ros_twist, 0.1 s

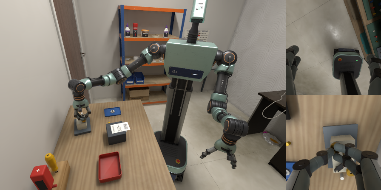R 514 -587 107, 0 0 -100, 60 -80 0, 0, tips 0 -7 145, 12 9 143, -12 6 145. L 551 229 85, 0 0 -100, 0 -100 0, 126, tips 0 75 145, 12 -74 147, -12 -74 147. Base. Camera 1087 -51 724, -83 -21 -52, -28 96 5

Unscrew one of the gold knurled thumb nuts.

right_twist: {linear: {x: 0.013, y: 0.000, z: 0.004}, angular: {x: 0.01, y: 0.01, z: -2.19}}
right_gripper: {position: 0.000}
right_thumb: {thumb_x: 0.000, thumb_y: 0.000, thumb_z: 0.000}
right_index: {index_x: 0.000, index_y: 0.000, index_z: 0.000}
right_middle: {middle_x: 0.000, middle_y: 0.000, middle_z: 0.000}
left_twist: {linear: {x: 0.000, y: 0.000, z: 0.000}, angular: {x: 0.00, y: 0.00, z: 0.00}}
left_gripper: {position: 0.126}
left_thumb: {thumb_x: 0.000, thumb_y: 0.000, thumb_z: 0.000}
left_index: {index_x: 0.000, index_y: 0.000, index_z: 0.000}
left_middle: {middle_x: 0.000, middle_y: 0.000, middle_z: 0.000}
cmd_vel: {linear: {x: 0.000, y: 0.000}, angular: {z: 0.00}}
